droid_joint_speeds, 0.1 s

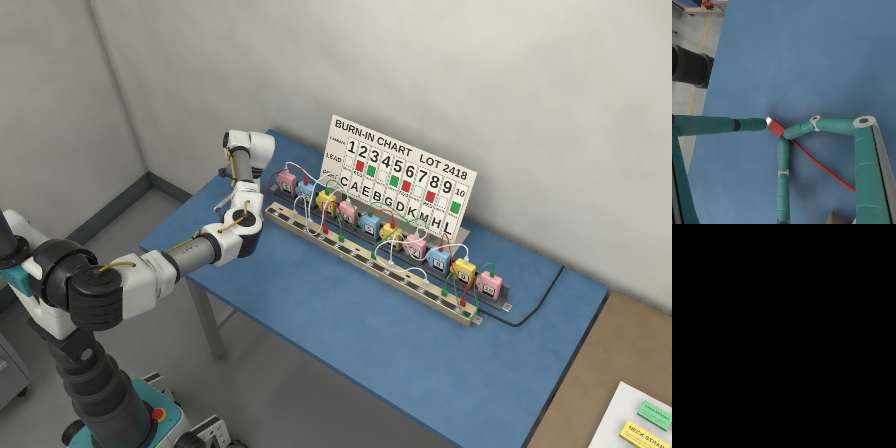R joints 73 10 -77 59 95 -103 62, 562 -5 770, -51 10 -86, 84 -17 -52, 19, tips 0 -31 170, 6 3 167, -9 4 168. Torso joints 317. Base. Camera -274 -1086 2300, 51 41 -75, 59 -81 -4

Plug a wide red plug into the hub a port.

[0.00, -0.04, 0.00, -0.08, -0.01, 0.00, -0.05, 0.89, 0.000, 0.013, -0.007, 0.000, 0.000, 0.000, 0.000, 0.000, 0.000, 0.000, 0.000, 0.000, 0.00]
